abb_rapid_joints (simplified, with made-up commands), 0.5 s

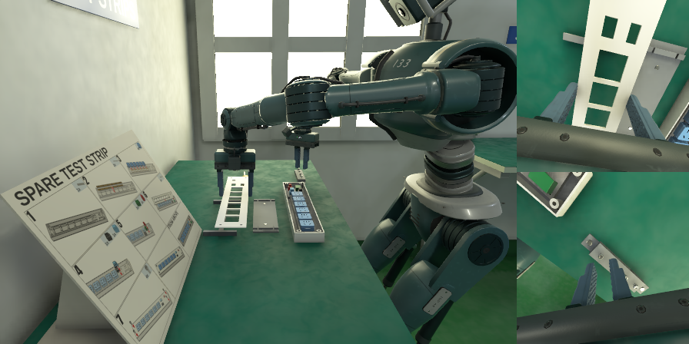R joints 87 78 -109 134 -105 75 0, 301 -296 61, -1 0 -100, 84 -54 -1, 20. L joints 86 4 -101 64 -89 77 -29, 522 -17 62, 1 0 -100, -100 0 -1, 71. Torso joints 387. Base. Camera 453 887 402, 0 -96 -30, -100 0 0
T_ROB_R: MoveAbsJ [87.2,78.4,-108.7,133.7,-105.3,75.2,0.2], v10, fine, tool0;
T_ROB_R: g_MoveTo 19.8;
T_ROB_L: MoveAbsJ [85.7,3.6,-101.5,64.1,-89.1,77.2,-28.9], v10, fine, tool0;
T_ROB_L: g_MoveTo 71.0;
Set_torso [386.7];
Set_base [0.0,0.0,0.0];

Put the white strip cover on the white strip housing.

T_ROB_R: MoveAbsJ [87.4,78.6,-108.5,133.9,-104.9,75.5,0.1], v10, fine, tool0;
T_ROB_L: MoveAbsJ [89.0,8.3,-104.8,96.4,-92.8,75.2,-1.2], v300, fine, tool0;
T_ROB_L: g_MoveTo 61.0;
Set_torso [384.6];
Set_base [-0.1,0.0,0.0];
